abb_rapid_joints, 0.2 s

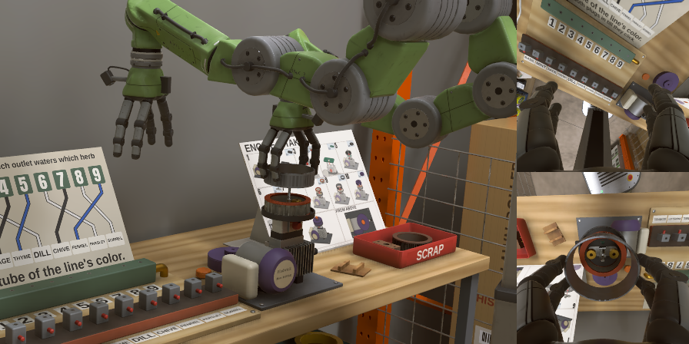R joints 5 -26 77 67 106 164 31, 446 -232 256, 0 0 -100, 35 94 -1, 97, tips 19 -58 147, 18 55 147, -18 55 147, -18 -57 146. L joints -15 34 51 25 124 142 -122, 628 51 329, 0 0 -100, 14 -99 0, 126, tips 18 74 147, 18 -74 147, -18 -74 147, -18 74 147. Torso joints 841. Base. Camera -260 1416 635, 42 -88 -21, -90 -44 5
T_ROB_R: MoveAbsJ [5.1,-26.1,76.9,67.1,105.8,163.6,31.2], vmax, fine, tool0;
T_ROB_R: g_MoveTo 96.7;
T_ROB_R: Set_thumb [18.8,-57.8,147.4];
T_ROB_R: Set_index [18.4,54.9,146.9];
T_ROB_R: Set_middle [-18.4,54.7,147.1];
T_ROB_R: Set_ring [-18.4,-56.9,146.4];
T_ROB_L: MoveAbsJ [-15.1,34.1,51.4,24.7,124.4,141.9,-122.2], vmax, fine, tool0;
T_ROB_L: g_MoveTo 126.1;
T_ROB_L: Set_thumb [18.4,74.0,146.6];
T_ROB_L: Set_index [18.4,-74.1,146.5];
T_ROB_L: Set_middle [-18.4,-74.1,146.5];
T_ROB_L: Set_ring [-18.4,74.1,146.5];
Set_torso [841.0];
Set_base [0.0,0.0,0.0];

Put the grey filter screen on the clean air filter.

T_ROB_R: MoveAbsJ [5.5,-23.1,75.4,63.6,106.2,163.9,30.9], vmax, fine, tool0;
T_ROB_R: g_MoveTo 82.3;
T_ROB_R: Set_thumb [18.6,-50.7,147.9];
T_ROB_R: Set_index [18.4,37.7,147.7];
T_ROB_R: Set_middle [-18.4,38.4,147.7];
T_ROB_R: Set_ring [-18.4,-36.7,147.3];
T_ROB_L: MoveAbsJ [-15.1,34.3,51.1,24.6,124.5,141.8,-122.1], vmax, fine, tool0;
Set_base [0.1,0.1,0.0];
